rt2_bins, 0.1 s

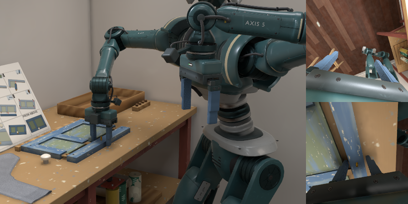R 347 -267 17, 0 0 -100, -64 77 0, 53. L 310 379 303, 0 0 -100, 0 -100 0, 110. Base. Camera 788 1228 583, -38 -89 -26, -92 39 1

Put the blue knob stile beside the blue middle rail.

0 128 128 128 128 128 128 127 128 128 128 128 128 128 0 128 128 128
